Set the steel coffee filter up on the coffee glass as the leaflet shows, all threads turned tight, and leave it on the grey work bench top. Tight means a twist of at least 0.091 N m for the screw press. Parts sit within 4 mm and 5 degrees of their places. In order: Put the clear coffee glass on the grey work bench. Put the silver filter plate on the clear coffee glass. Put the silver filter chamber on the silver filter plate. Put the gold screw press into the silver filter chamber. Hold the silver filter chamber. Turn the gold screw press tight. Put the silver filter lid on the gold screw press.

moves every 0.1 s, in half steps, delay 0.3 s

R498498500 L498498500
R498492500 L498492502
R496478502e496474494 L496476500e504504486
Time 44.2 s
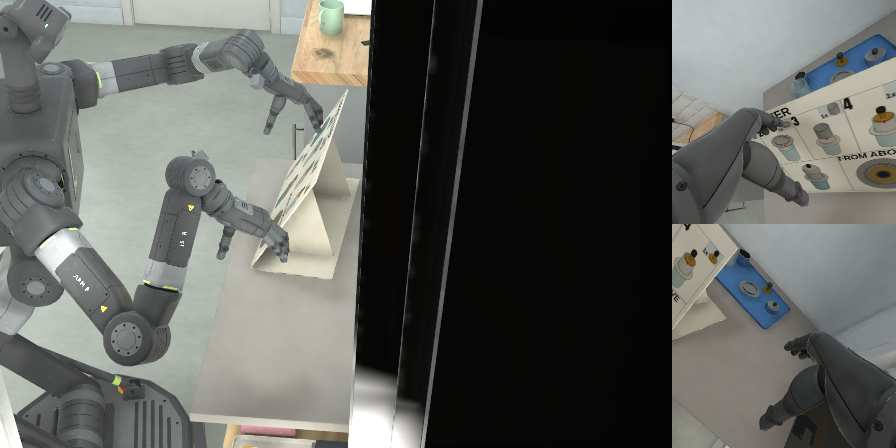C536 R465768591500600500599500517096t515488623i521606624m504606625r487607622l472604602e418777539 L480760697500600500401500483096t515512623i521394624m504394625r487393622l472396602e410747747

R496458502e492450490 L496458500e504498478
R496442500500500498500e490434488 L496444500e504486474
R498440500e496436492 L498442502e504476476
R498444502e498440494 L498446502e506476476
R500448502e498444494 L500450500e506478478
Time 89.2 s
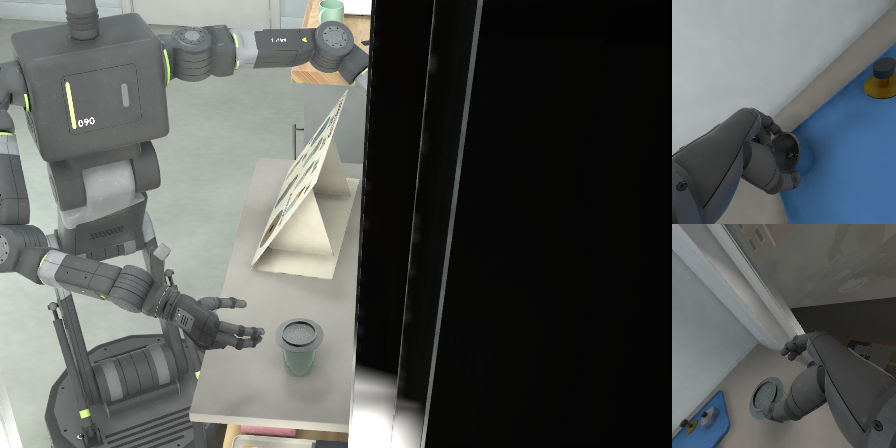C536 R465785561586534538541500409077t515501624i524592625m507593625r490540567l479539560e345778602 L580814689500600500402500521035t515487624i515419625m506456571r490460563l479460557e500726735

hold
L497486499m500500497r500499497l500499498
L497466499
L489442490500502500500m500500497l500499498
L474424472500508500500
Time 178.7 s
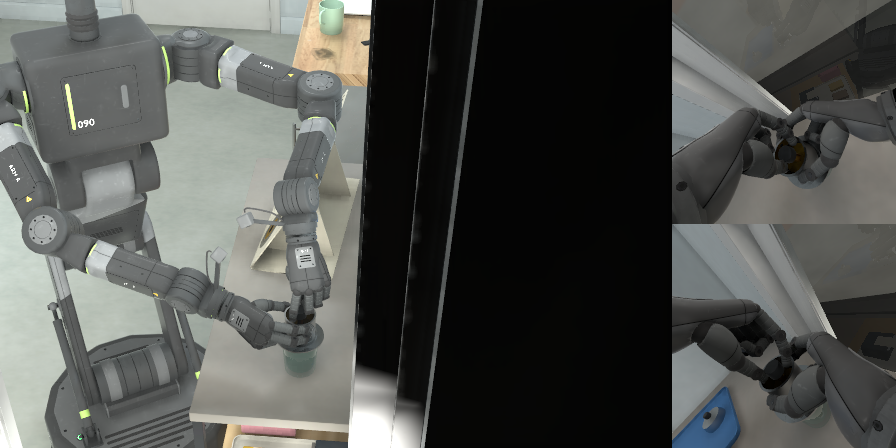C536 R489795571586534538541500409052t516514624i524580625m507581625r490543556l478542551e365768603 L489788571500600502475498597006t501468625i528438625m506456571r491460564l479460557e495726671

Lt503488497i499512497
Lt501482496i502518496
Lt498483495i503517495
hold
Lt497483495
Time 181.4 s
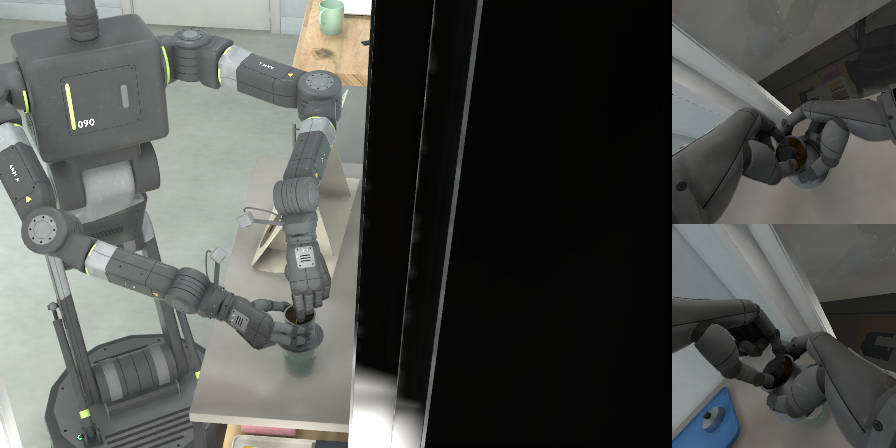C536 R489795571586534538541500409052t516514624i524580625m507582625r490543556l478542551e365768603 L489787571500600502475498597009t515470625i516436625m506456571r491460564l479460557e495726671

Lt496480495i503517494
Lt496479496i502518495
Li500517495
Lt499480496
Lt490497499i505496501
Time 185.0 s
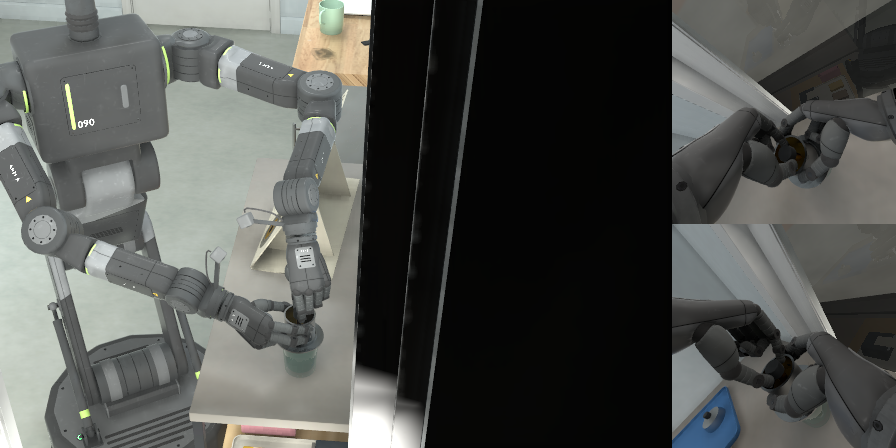C536 R489795571586534538541500409052t516514624i524581625m507582625r490543556l478542551e365768603 L489788571500600502475498597009t516470624i516436625m506456571r491460564l479460557e495727671

Lt497483495i503517494
Lt497482495i504517494
Lt497481495i505518494
Lt496480496
Li502518494
Rt503531493i498481497 Lt498479496i499517495
Lt490495499i504501501
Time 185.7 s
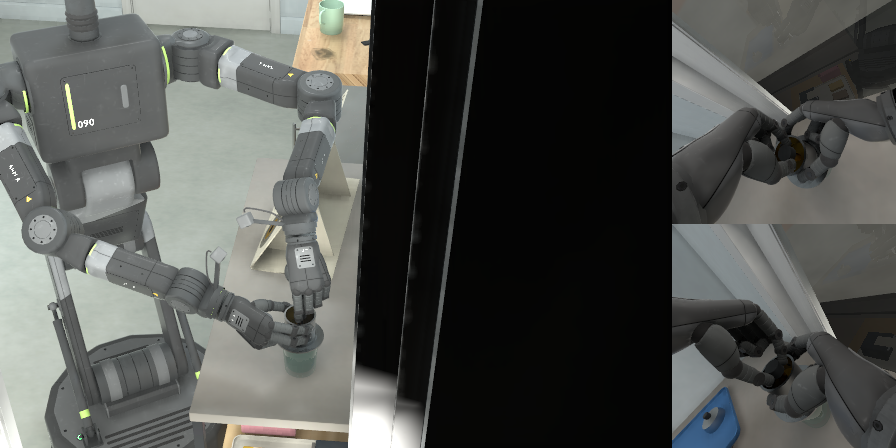C536 R489795571586534538540500408052t516514624i524581625m507582625r490543556l478542551e365768603 L489788571500600502475498597007t513469625i522438625m506456571r491460564l479460557e495726671

Lt489498498i505496501
Lt488499498i506494501
Lt496501499i503494500
Lt504505500i495492500
Lt512508500i489491500
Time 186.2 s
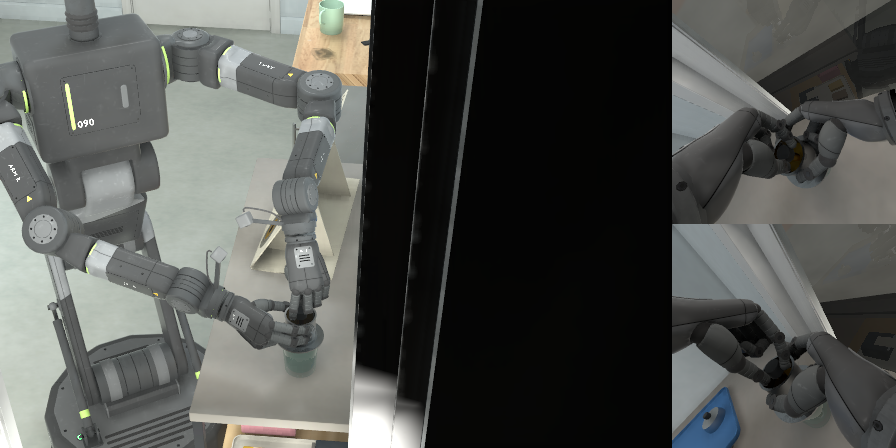C536 R489795571586534538540500409052t517514625i524581625m507582625r490543556l478542551e366768603 L489788571500600502475498597003t502467625i529442625m506456571r491460564l479460557e495726671

Lt515507500i486493500
Lt512502499i490499500
Lt506493498i496507499
Lt502485497i501515497
Lt501482496i502517496
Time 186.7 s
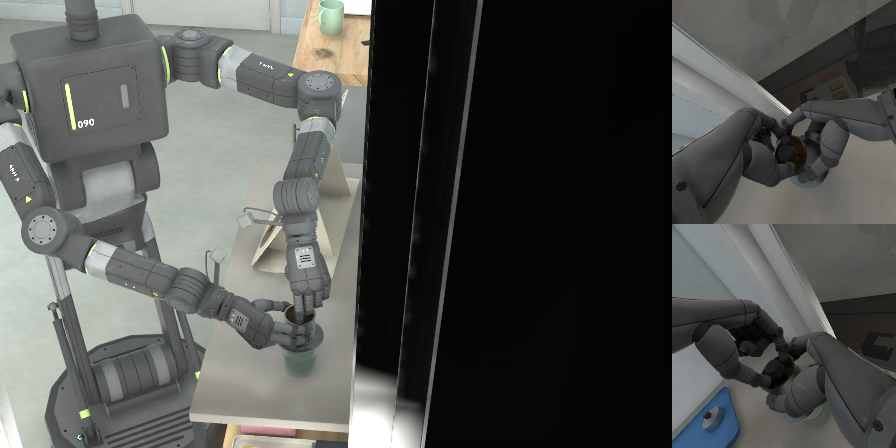C536 R489795571586534538541500409052t516514625i524581625m507582625r490543556l478542551e365768603 L489788571500600502476498597014t513473625i518432625m506456571r491460564l479460557e495727671

Lt497484496i502516495
Lt497484496i503516495
Lt497483495
Rt501531492 Lt497482495i504517494
Lt496481495i504518494
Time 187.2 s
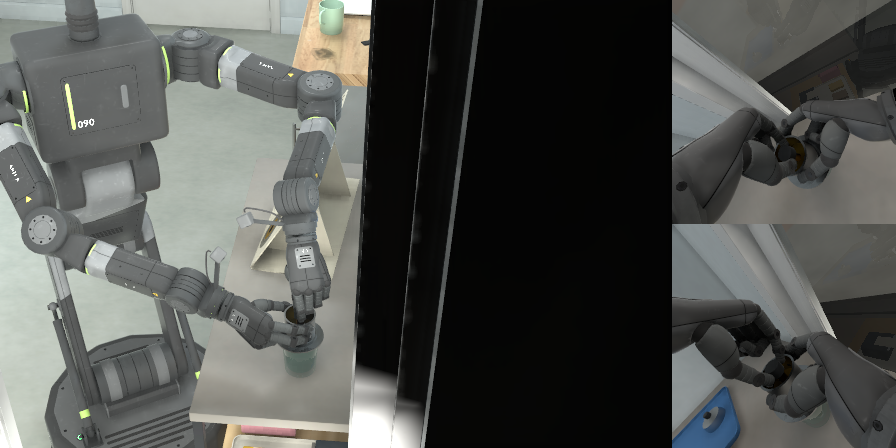C536 R489795571586534538541500409052t516514625i524581625m507582625r490543556l478542551e365768603 L489788571500600502476498597009t515470624i515436625m506456571r491460564l479460557e495727671

Lt496480496i504518495
Li502518495
Lt498479496i500517495
hold
Lt489496498i505499500
Lt488499498i507494501
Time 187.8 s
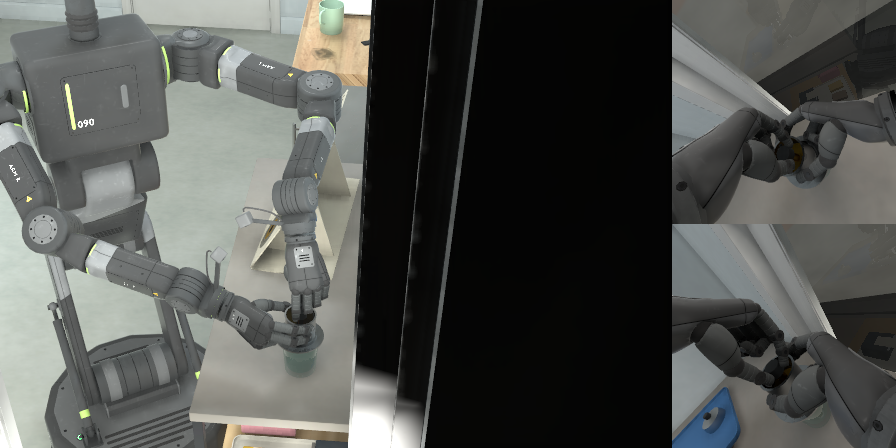C536 R489795571586534538540500408052t516514624i524581625m507582625r490543556l478542551e365768603 L489787571499600502476498597005t512468626i524441625m506456571r491460564l479460557e495726671

Lt489500498i506493501
Lt499503499i499492500
Lt508507500i491492500
Lt514508500i486492500
Lt514504500i488496500
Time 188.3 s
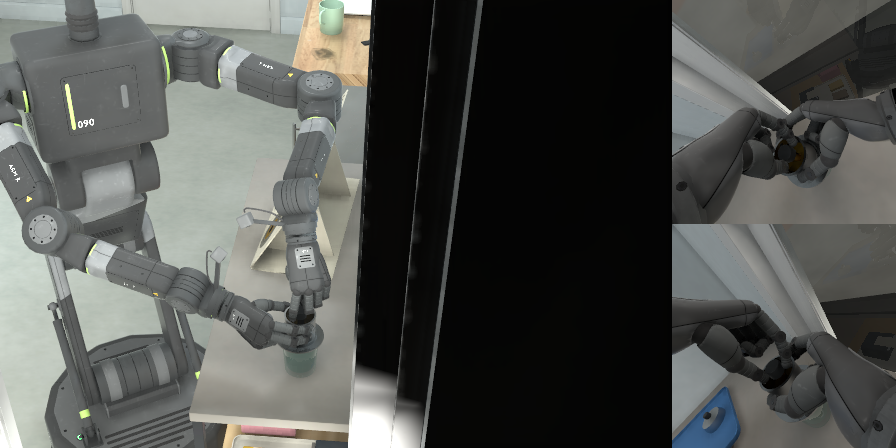C536 R489795571586534538541500409052t515514624i524581625m507582625r490543556l478542551e365768603 L489788571500600502475498597004t501467625i531441625m506456571r491460564l479460557e495727671

Lt508497499i493503500
Lt503488497i499512498
Lt501482496i502518496
Lt497483496i503517495
hold
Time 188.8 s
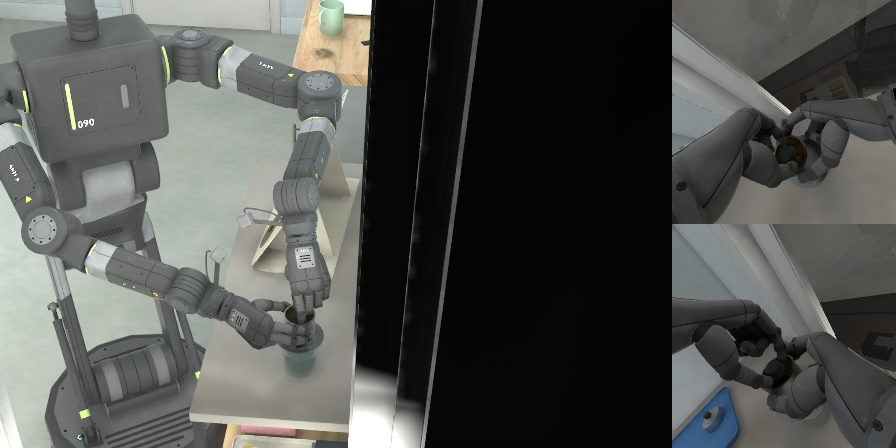C536 R489795571586534538541500409052t515514624i524580625m507582625r490543556l478542551e365768603 L489788571500600502476498597014t516473624i516433625m506456571r491460564l479460557e495727671

Lt497483495
Lt497482495i504517494
hold
Lt496481495i504518494
Lt496480496
Lt496479496i501518494
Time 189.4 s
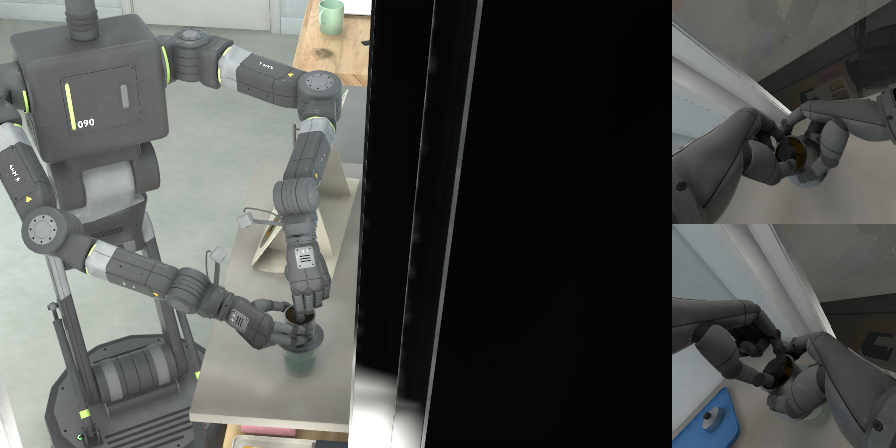C536 R489795571586534538540500409052t515514624i524580625m507582625r490543556l478542551e365768603 L489788571500600502475498597008t515470625i519437625m506456571r491460564l479460557e495727671

Li499517495
Lt490495499i504500501
Lt489498498i506496501
Lt488499498i506494501
Lt497501499i502494500
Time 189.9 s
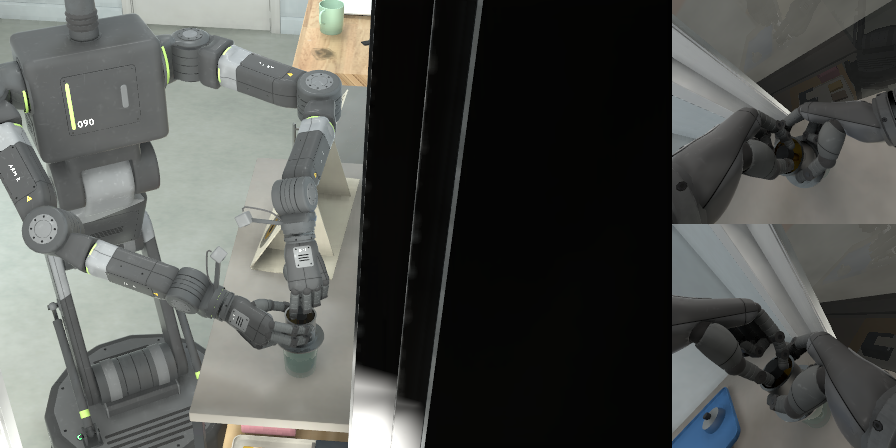C536 R489795571586534538540500408052t516514624i524581625m507582625r490543556l478542551e366768603 L488787571499600502476498597003t509468626i526445624m506456571r491460564l479460557e495726671

Lt505506500i494492500
Lt512508500i487491500
Lt515507500i486494500
Lt511501499i491500500
Lt505491498i497509499
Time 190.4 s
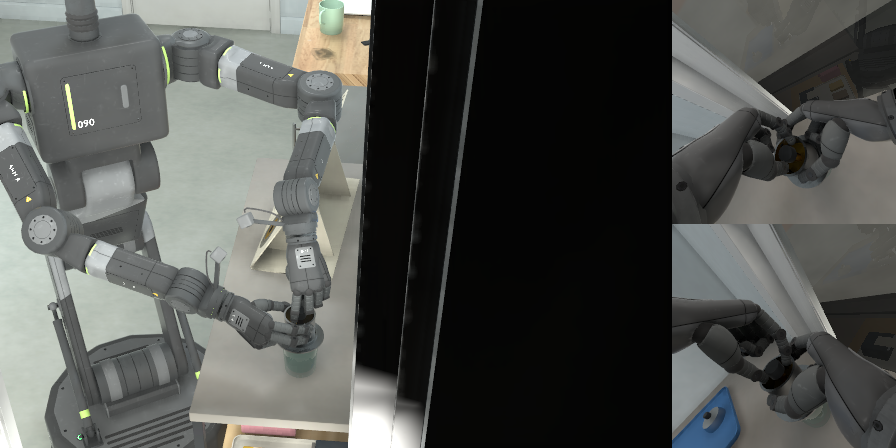C536 R489795571586534538541500409052t515514624i524580625m507582625r490543556l478542551e365768603 L489788571500600502475498597009t503470625i526436625m506456571r491460564l479460557e495727671

Lt502484497i502516497
Lt501482496i503517496
Lt497484496i503516495
Lt497484495
Lt496483495i503517494
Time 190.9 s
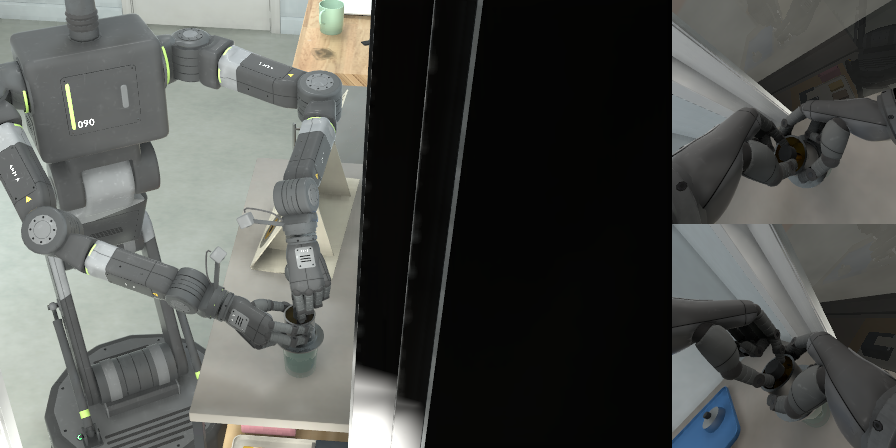C536 R489795571586534538541500409052t515514624i524581625m507582625r490543556l478542551e365768603 L489788571500600502475498597009t516470625i516436625m506456571r491460564l479460557e495727671

Lt496482495i504517494
Lt496481495i504518494
Lt496480495i503518494
Lt497479496i502518494
Lt498479496i500517494
Li498515495
Lt490497499i505497501
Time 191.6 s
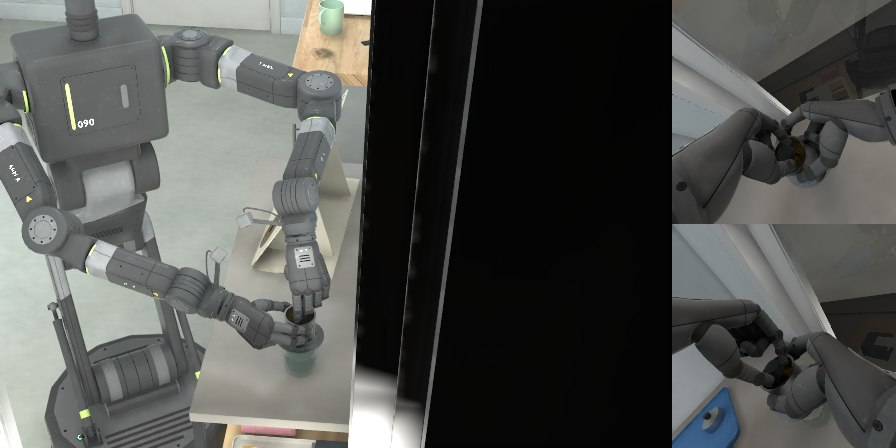C536 R489795571586534538540500408052t516514624i524581625m507582625r490543556l478542551e365768603 L489788571499600502475498597007t512469625i522439625m506456571r491460564l479460557e495726671

Lt488499498i507494501
Lt490500498i505492501
Lt501504499i498492501
Lt509508500i489491501
Lt514508500i485492500
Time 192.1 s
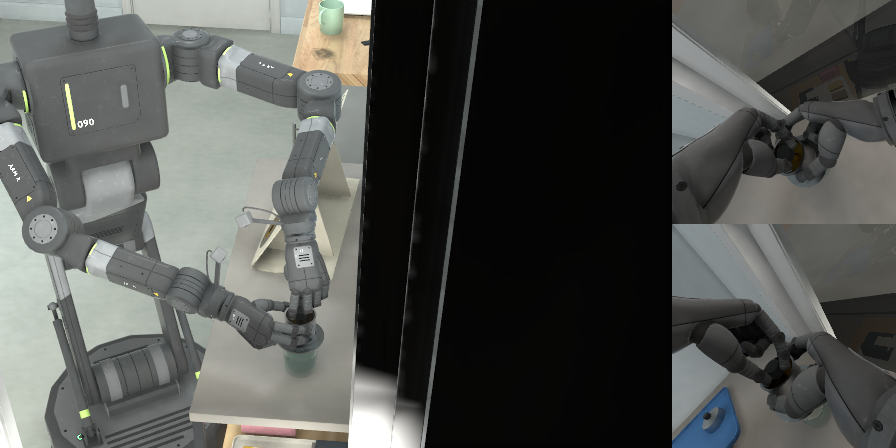C536 R489795571586534538540500409052t515514624i524581625m507582625r490543556l478542551e366768603 L489788571500600502475498597004t503468626i529442625m506456571r491460564l479460557e495726671

Lt512503500i488497500
Lt507495499i495505499
Lt503486497i500514497
Lt502482496i503518496
Lt498484495i503517495
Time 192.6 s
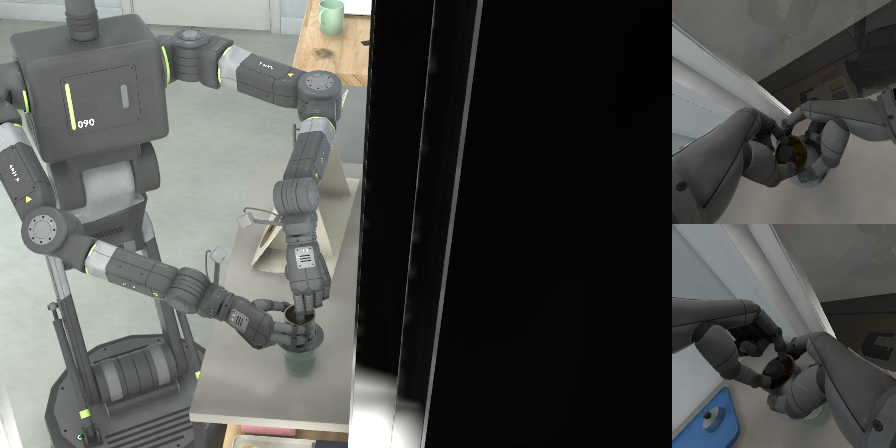C536 R489795571586534538541500409052t515514624i524581625m507582625r490543556l478542551e365768603 L489788571500600502476498597015t514474625i516432625m506456571r491460564l479460557e495727671

Lt497484495
Lt497483495i503516494
Lt497482495i504517494
Lt497481495i505517494
Lt496480495i504518494
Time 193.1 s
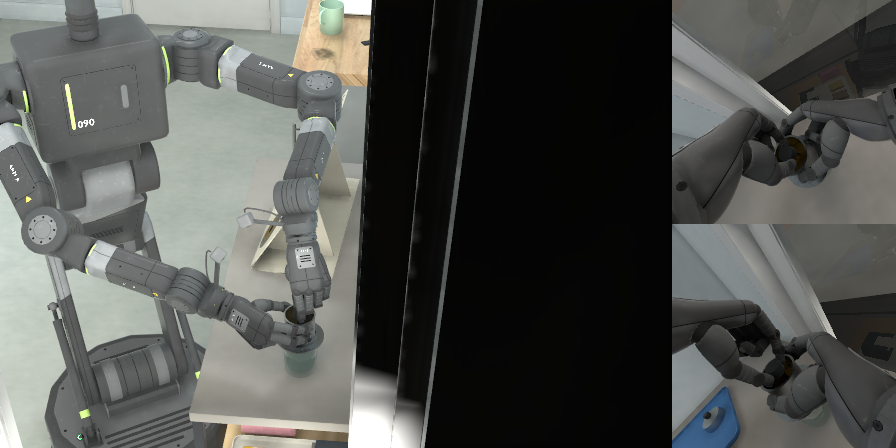C536 R489795571586534538541500409052t515514624i524580625m507582625r490543556l478542551e365768603 L489788571500600502475498597009t515470624i516436625m506456571r491460564l479460557e495727671

Lt497480496
Lt498479496i499517495
Li498515495
Lt490496499i504500501
Lt488498499i506496501
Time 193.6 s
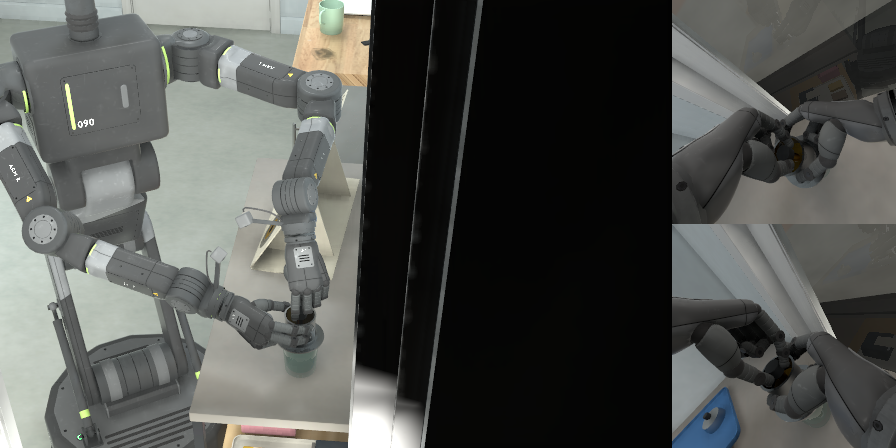C536 R489795571586534538540500408052t516514624i524581625m507582625r490543556l478542551e365768603 L489787571499600502476498597005t511468625i524442624m506456571r491460564l479460557e495726671

Lt489499498i506494501
Lt498502499i500493500
Lt507506499i493492500
Lt513508499i487491500
Lt514506499i487494500
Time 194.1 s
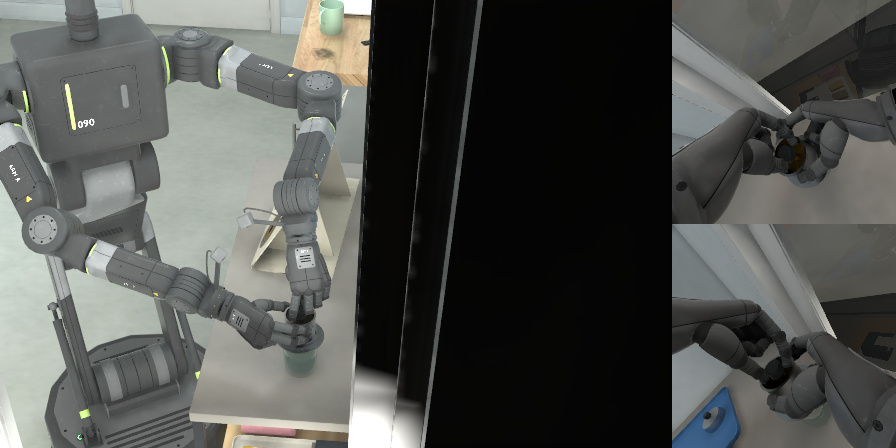C536 R489795571586534538540500409052t515514624i524581625m507582625r490543556l478542551e365768603 L489788571500600502475498597004t501467625i531441625m506456571r491460564l479460557e495727671

Lt509499499i492501499
Rt503531493i498482497m499483496 Lt504490498i498510498
Lt502483497i502517497
Lt497483496i502517496
hold
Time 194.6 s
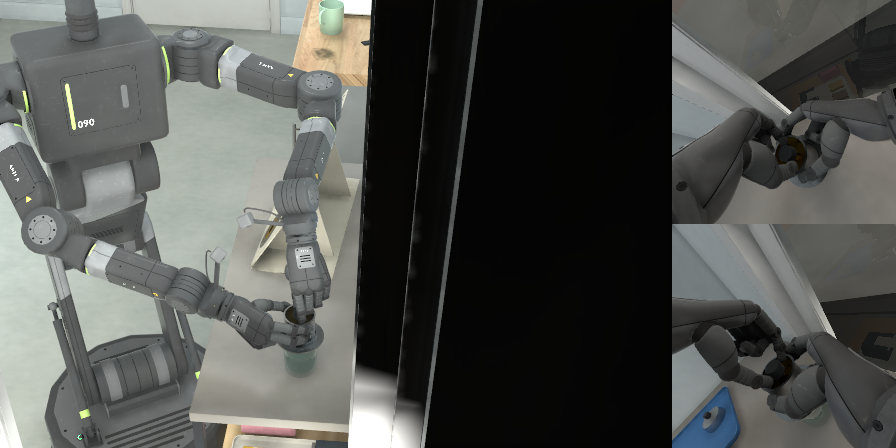C536 R489795571586534538541500409052t515514624i524580625m507582625r490543556l478542551e365768603 L489788571500600502476498597013t516472624i515433624m506456571r491460564l479460557e495727671

Li503516495
Lt497482495i504517494
Li505517494
Lt497481495
Lt496480496i503518495
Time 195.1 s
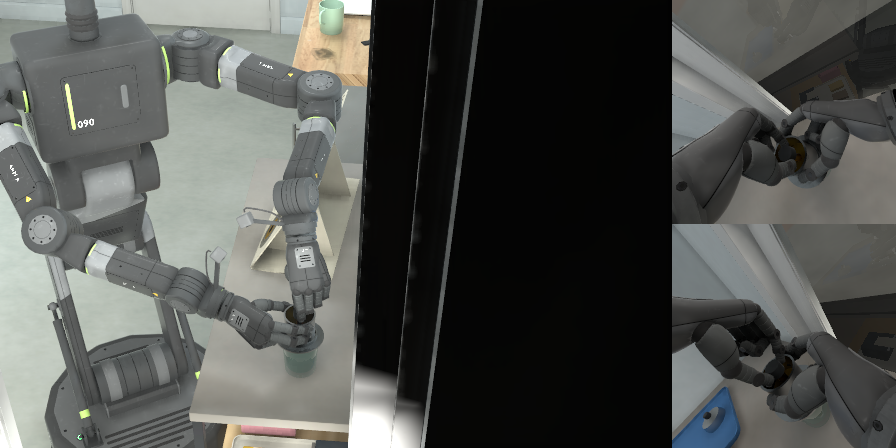C536 R489795571586534538540500409052t516514624i524580625m507582625r490543556l478542551e365768603 L489788571500600502475498597009t514470624i516436625m506456571r491460564l479460557e495726671

Lt497479496
Lt498479496i500518495
Lt491495499i505502500
Lt489497498i506499500
Lt488498498i506495500
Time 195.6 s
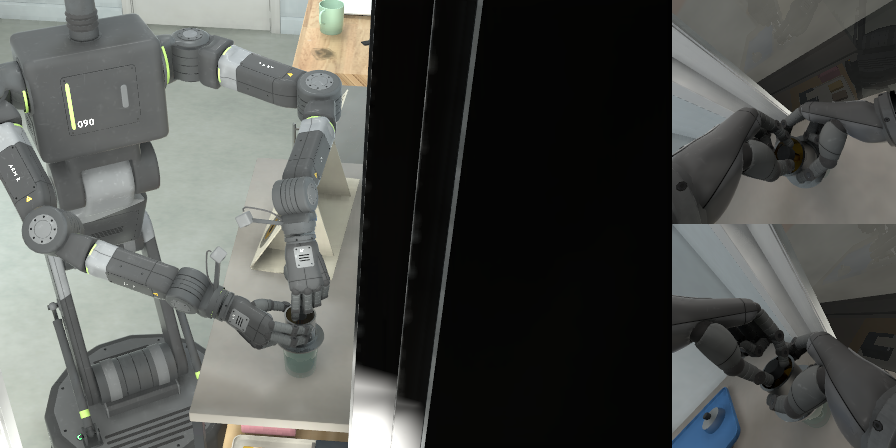C536 R489795571586534538540500408052t516514624i524581625m507582625r490543556l478542551e366768603 L489787571499600502475498597004t511468626i525442625m506456571r491460564l479460557e495726671

Lt495500499i502494500
Lt504506500i495493500
L496496502t511509500i489491501
Lt515508500i486493500
Lt512502500i490499500
